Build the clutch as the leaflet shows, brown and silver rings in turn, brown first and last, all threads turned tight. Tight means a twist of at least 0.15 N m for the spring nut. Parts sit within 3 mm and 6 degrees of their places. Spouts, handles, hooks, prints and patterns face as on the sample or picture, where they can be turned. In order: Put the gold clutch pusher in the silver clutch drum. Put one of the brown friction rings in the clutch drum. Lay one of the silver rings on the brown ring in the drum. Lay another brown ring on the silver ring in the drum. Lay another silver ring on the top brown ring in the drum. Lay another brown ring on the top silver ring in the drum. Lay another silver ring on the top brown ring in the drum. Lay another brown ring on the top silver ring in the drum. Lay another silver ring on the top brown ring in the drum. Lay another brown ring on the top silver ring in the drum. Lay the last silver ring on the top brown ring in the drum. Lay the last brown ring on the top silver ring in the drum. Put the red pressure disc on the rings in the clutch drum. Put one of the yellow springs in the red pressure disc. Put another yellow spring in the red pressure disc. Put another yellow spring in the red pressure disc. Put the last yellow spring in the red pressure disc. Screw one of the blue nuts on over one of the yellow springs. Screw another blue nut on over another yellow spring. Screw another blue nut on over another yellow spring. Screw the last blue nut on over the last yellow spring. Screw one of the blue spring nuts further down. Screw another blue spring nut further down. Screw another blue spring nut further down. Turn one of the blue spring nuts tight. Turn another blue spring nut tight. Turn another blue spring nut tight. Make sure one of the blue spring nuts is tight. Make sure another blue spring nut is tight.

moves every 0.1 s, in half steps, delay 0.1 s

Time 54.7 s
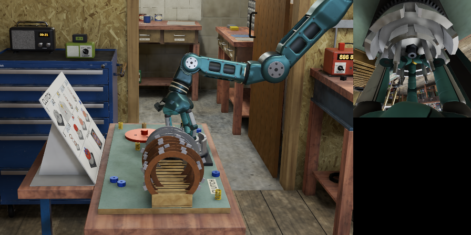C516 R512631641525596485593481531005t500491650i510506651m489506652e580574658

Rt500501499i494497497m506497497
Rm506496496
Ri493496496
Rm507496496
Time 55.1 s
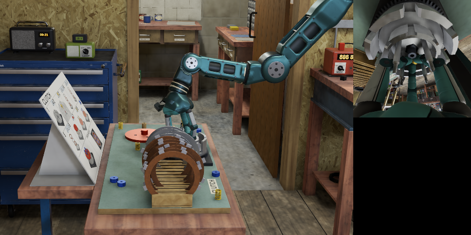C516 R512631641525596485593481531005t500492650i510506651m489506651e580574658

Rt500502499
hold
hold
Ri492496496
hold
R498498502
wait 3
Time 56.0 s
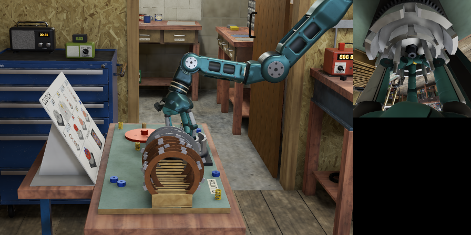C516 R512631641525596485593481531004t500493649i510506651m490506651e580574658

R500498500
R500496500
R500494498
R500492498t500499500i494496497m506496497
R500490498
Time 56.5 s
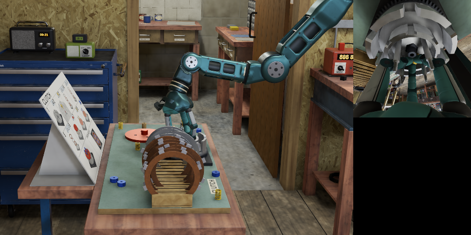C516 R512631641525596485593481531004t500493649i510506651m489506651e580574658

R500488498
R500488498t500498501i497498498m503498498
R500490500500500498500t500499501i496498498m504498498
Rt500501500i494497497m506497497
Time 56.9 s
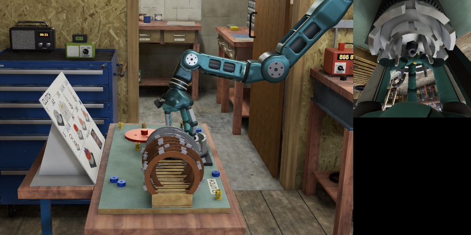C516 R512628641525596485593481531005t500492649i510506651m489506651e580574658

Rt500502499i493496496m507496496
Rt500503498i491495495m509495495
R500500500t500503498i490494494m510494494
hold
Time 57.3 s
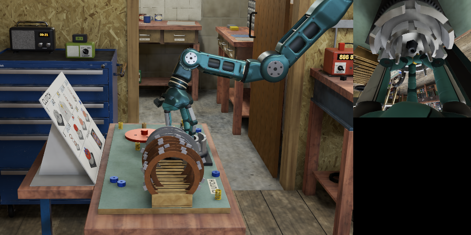C516 R512628641525595485593480531004t500493649i510506651m490506651e580574658

Rt500499501i495497497m505497497
R500496500
R500492500i494497497m506497497
R500486500502498502500t500497502i497498499m503498499
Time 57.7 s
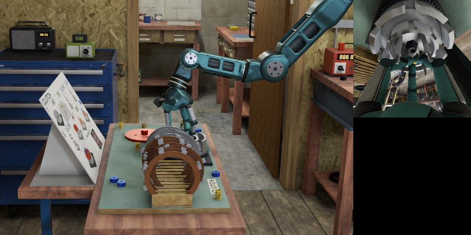C516 R512628641526595485593480531004t500493649i510506651m489506651e579574658

R502480500502496502500
R502472498502496502500t500498501m503498498
R500466498502496502500t500500499i495497497m505497497
R500462498503494505500t500502499i494497497m506497497
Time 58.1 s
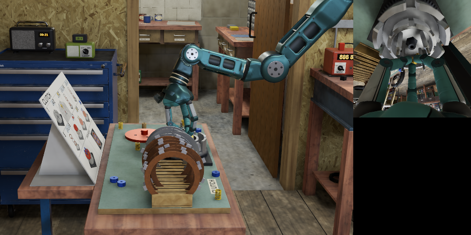C516 R512624641524596486593481532006t500491651i511506652m489506652e580574658

R500472500t500503499i493496496m507496496
Rt500503498i492495495m508495495
R500496500t500503498i491495494m509495494
Rt500499500i494497497m505497497
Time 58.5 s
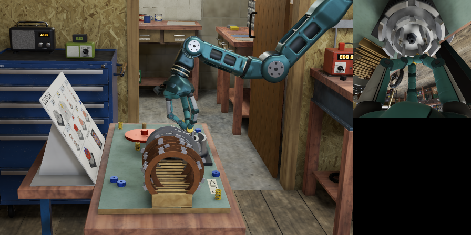C516 R512618641523597488592483535004t500493649i510506651m490506651e580574658

R500500500t500499501m506497497
hold
R500496500t500497502i497498499m503498499
R500490500500498502500t500498501
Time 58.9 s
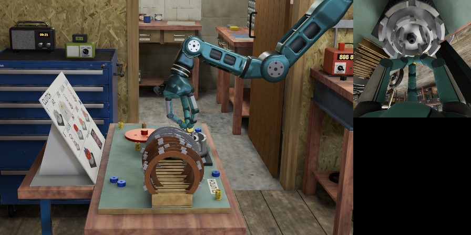C516 R512618641523597488592483535004t500493649i510506651m489506651e580574658

R500480500502494502500
R504470503503490505500t500500499i495497497m505497497
R502464511503482507500t500502499i494496496m506496496
R504476511499484504500t500503499i492496496m508496496
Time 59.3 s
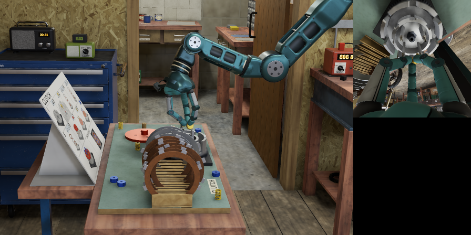C516 R512614641521597490591484538006t500491650i511506652m489506652e579573657

Rt500503498i492495495m508495495
R500500502t500503498i491495494m510494494
Rt500501500i493496496m507496496
R500500500t500497502i497499499m503498499
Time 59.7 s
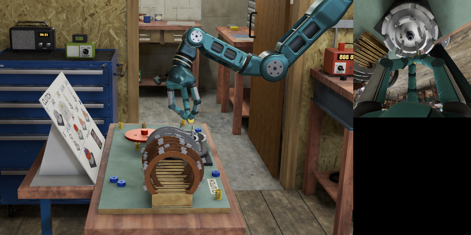C516 R513611642520598491588486544003t500494648i510506651m490506651e579573658

R503492507500492502500
R504484519500480502500m503498498
R505488542500464502500i496498497m504497497
R507502563498452502500t500501500i494497497m506497497
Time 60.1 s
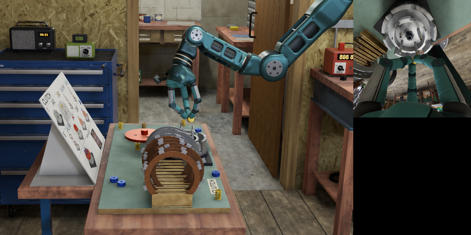C516 R513610644520598492586487550006t500491650i511506651m489506652e579573659

R507510555496460501500t500502499i493496496m507496496
R504506527t500503498i492495496m508495496
R501502506t500503498i491495495m509495495
R500500498500500500500i492496496m508495496
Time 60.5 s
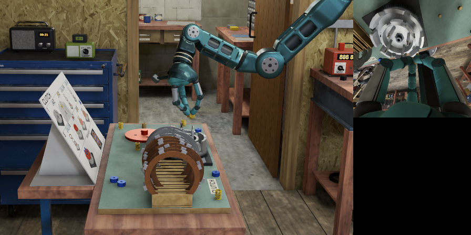C516 R514611654520598495571489570004t500493650i510506651m490506651e578572665

Rt500498501i496498498m504498498
Rt500497502i497498499m503498499
hold
R503508517498490500500t500499501i496498498m504498498
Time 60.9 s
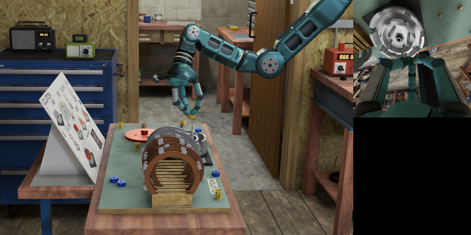C516 R514611653520598495571489570005t500492650i510506651m489506651e578572665

R509522547496470499500t500501499i494497496m506497496
R509520547496470499500t500502499i493496496m507496496
R503510523t500503498i492495495m508495495
Rt500503498i491495495m509495495
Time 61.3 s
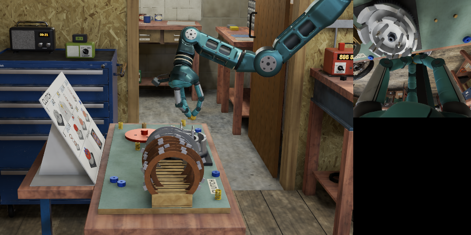C516 R515614660521598496560490580004t500492650i510506651m490506651e577571668

R500500498500500500500t500503498m510494494
Rt500499501i494497497m506497497
Rt500496502i498499499m503498499
hold
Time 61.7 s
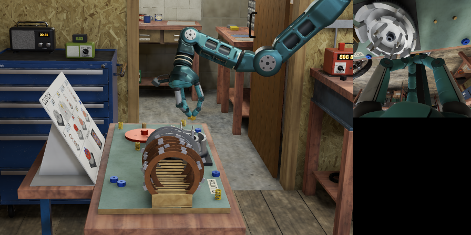C516 R515614660521598496559490580003t500494649i510506651m490506651e577571668

R502506511498494500500
R509526547496470499500t500501500i496497498m504497497
R515542577492450498500t500503499i494496497m506496496
R512532558494462501500i492496496m507496496
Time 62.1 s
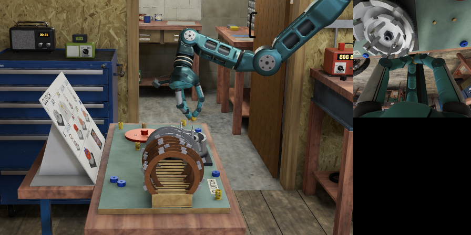C516 R516616664522598497552491585006t500490650i511506651m489506652e577571670

R505512524t500503498i491495495m508495495
R502500502500498500500t500503498i490494494m510494494
Rt500501499i492496495m508495495
Rt500498501i496498498m504498498
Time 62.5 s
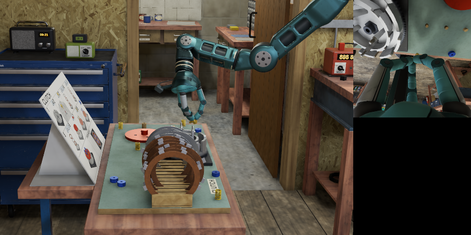C516 R518620672522597498537494593003t500494649i510506651m490506651e576569674

Rt500496502i498499499m503498499
Rt500497501i497498498m503498498
Rt500499501i496497498m505497498
Rt500502499i495497497m505497497
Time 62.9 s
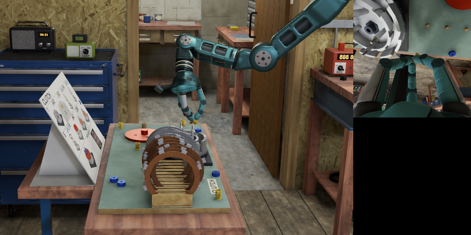C516 R518620672522597498537494593003t500491650i509505650m491505651e575569674

Rt500504499i495497498m505497498
Rt500498502i502501503m498501503
Rt500498501i501501501m499500501
Rt500500501i500500501m501500500
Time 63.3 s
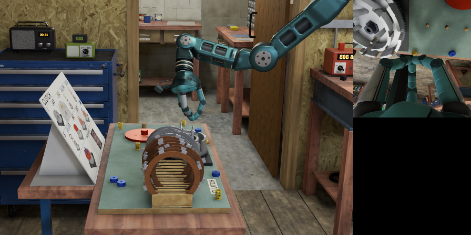C516 R518620671522597498537494593001t500491651i507504650m493504650e575569674

Rt500499500i501500500m499500500
Rt500503499i496498498m504498498
R500494500t500506497i492495495m508495495e500494500
R500478500t500508496i490494494m511494494e500478500
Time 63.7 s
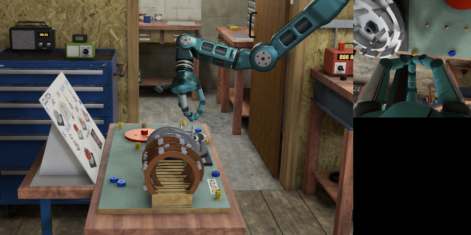C516 R518620672522597498537494593002t500490651i508505651m492505651e575569674

R500462500t500506497i492495495m509495495e500462500
R500454500t500499500i499500500m501500500e500454500
R502458500t500497502i503502502m497502502e500456500
R500470500e500468500
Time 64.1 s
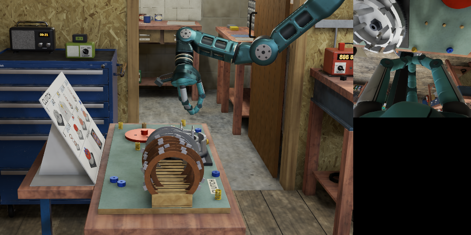C516 R518613672522597498537494593000t500492651i507504650m494504651e575562674

R500488500
hold
hold
hold
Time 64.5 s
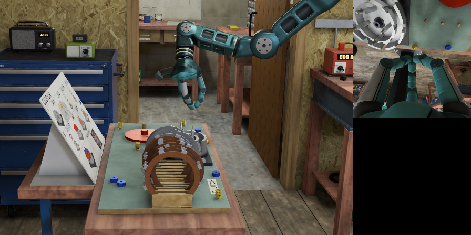C516 R518610672522597498537494593005t500489653i509505652m491505652e575558674

R498504502500492500500t500499500i501501500m498501500
R496508501502482502500t500493500i506504500m494504500
R493518505503466505500t500488500i511506500m489506500
R491526506505450507500t500486500i513507501m488507501
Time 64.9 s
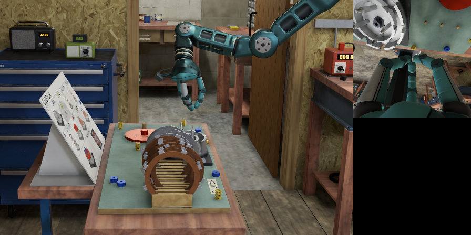C516 R517610672522598499531493595008t500487653i510506652m489506652e574557674

R486534509505436507500
R485536511504430509500
R487536512504426509500i502501500m498501500
R489536512504426511500
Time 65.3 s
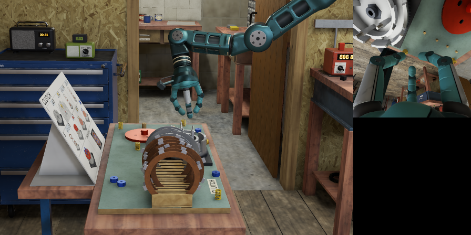C516 R515617674515598510491491599035t500474653i522513653m478513653e569552673

R491532512504424511500
R493530513502424509500
R493528513502422509500
R495526513500422508500
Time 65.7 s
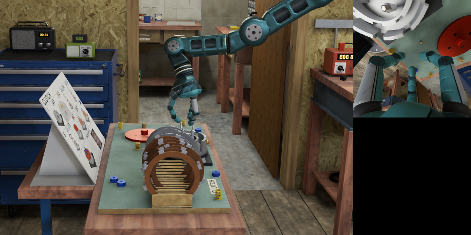C516 R513624677500599517442486580036t500474653i523513653m478513653e565547672

R499522512499422506500
R504518511500424502500
R506516511498424500500
R506512509497422495500
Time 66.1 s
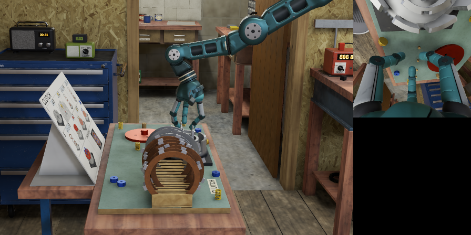C516 R512629680487598513409483538036t500474653i523513653m478513653e565547670

R511506508498422491500
R514502503498424489500
R519502498499428485500
R524502493502428480500
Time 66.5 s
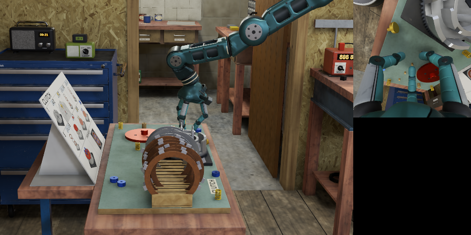C516 R514631681488599504402488484036t500474653i523513653m478513653e565547669

R533504487505430477500
R543506480508434473500
R550512478511444476500
R552514478512456480500
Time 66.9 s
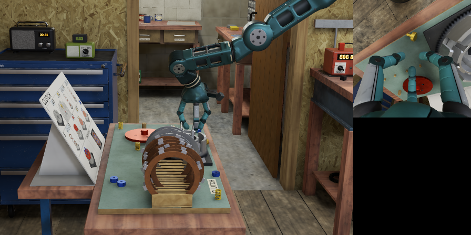C516 R521632679502600504421504439036t500474653i523513653m478513653e568551664

R544516483511470488500
R531514488508482493500
R517510495505492497500
hold
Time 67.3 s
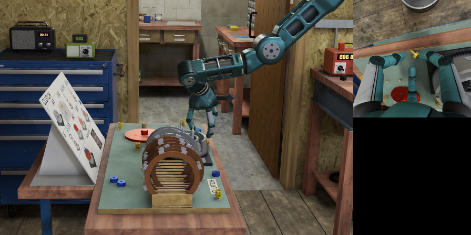C516 R530634676510599513439516423036t500474653i523513653m478513653e576560658

hold
hold
R500502500
R500506498
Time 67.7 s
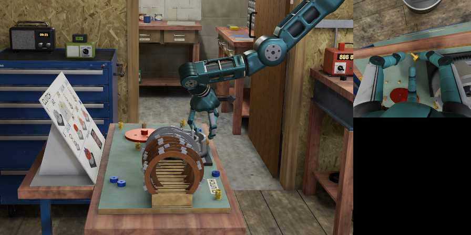C516 R531635676511598514440517422036t500474653i523513653m478513653e577561658

R500514500
R498520500
R498522500
R500520500t500503500i497498500m503498500
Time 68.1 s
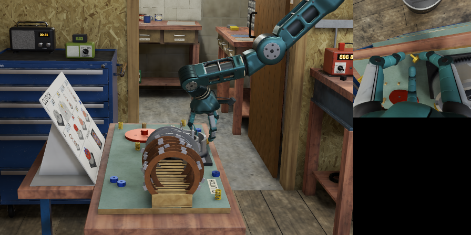C516 R531638676511598514440517422036t500474653i523513653m478513653e575559657

R500514500t500505500i495497500m505497500
R500508500t500505500
R500504500t500505500i495497500m505497500
Rt500501499i498499499m502499499
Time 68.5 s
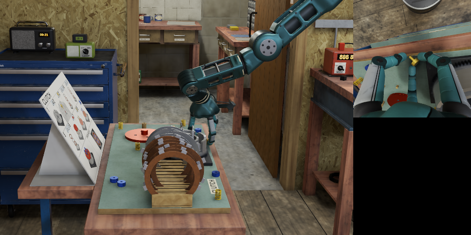C516 R531641675511598514440517422028t500478653i519511653m481511653e573557657

Rt500503498i494497497m506496497
Rt500506497i490495495m510494495
Rt500507497i489494494m511494494
Ri490494495
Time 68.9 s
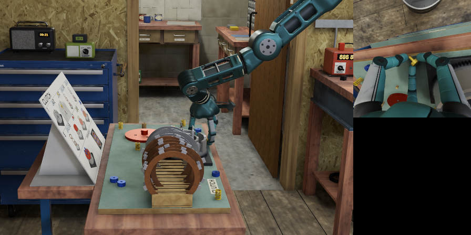C516 R531641675511598514440517422022t500482651i518510652m483510652e572557657

hold
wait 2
R500498500
R500494500
R500490500500498500500
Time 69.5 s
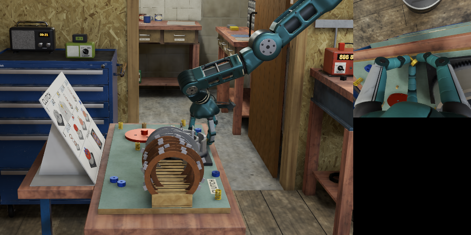C516 R531641675511599514440517422018t500487649i517510652m483510652e573557657

R498486502500494500500
R496488507500484500500
R491488512500472500500
R488494518500456500500
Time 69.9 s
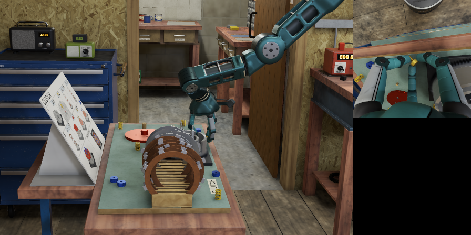C516 R530638676510599514444517419018t500487649i517510652m483510652e576560657

R485496521500444500500
R484498525500438500500
R483500525502436502500
R482500527502434502500
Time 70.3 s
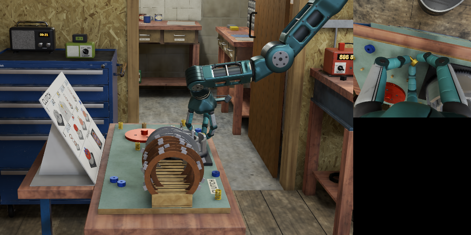C516 R527637680505599516476517404018t500487649i517510652m483510652e584567658

R482500527500434500500
R482500527500436500500
R483500525500436500500
R482500527500434502500
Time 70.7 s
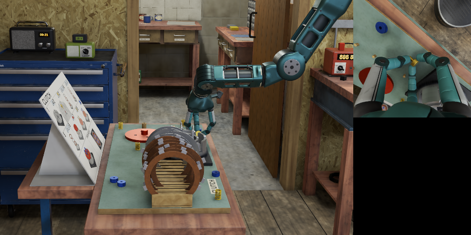C516 R523637686497599517522517404018t500487649i517510651m483510652e594573660

R482500527500434502500
R483502525502440502500
R485504521500448500500
R488506516500460500500
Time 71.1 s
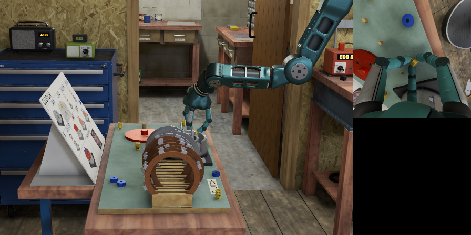C516 R519638691489599513562517423018t500487649i517510651m483510652e602577664

R492510511500472502500
R497512505500486502500
R500514502
R500510500
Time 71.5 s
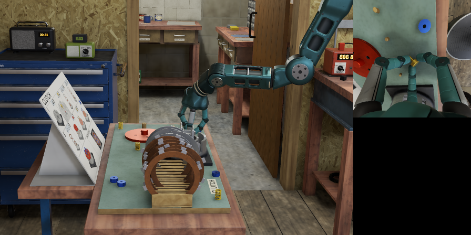C516 R517639694486598510577517439018t500487649i517510651m483510652e603577666

R500506500
Rt500497501i494497497m506496496
Rt500491503i501501500m499500499
Rt500488504i505503501m495503501
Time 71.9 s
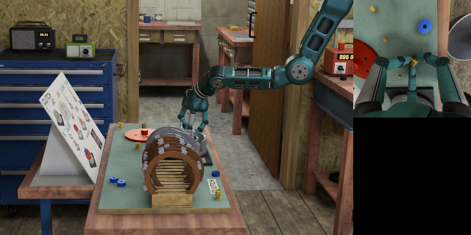C516 R517641694486598510577517439019t500486649i517510652m483510652e603577666

Rt500490503i506503501m494503501
Rt500494501i506503501m494503501
Ri503502500m497502500
Ri501500500
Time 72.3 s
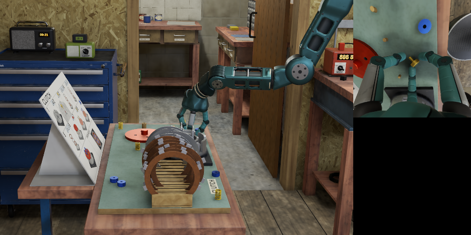C516 R517641694486598510577517438035t500474653i522513653m478513653e603577666

hold
Rm501500500
hold
hold
R500500500502502500500
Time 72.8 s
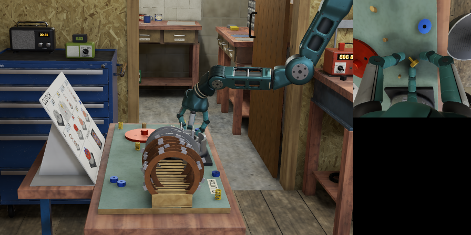C516 R517641694486598510577517438037t500473652i523513653m477513652e603577666

R498498500504504503500
R498496498507508508500
R499496496512512513500
R501498494515512515500
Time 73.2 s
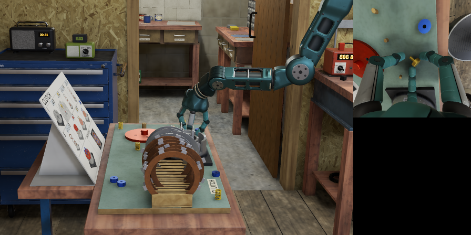C516 R517641694484598513575521437037t500473652i523513653m477513652e604577665

R501498496517508518500
R503498496518504520500
R503496496520502523500
R503498496522502523500
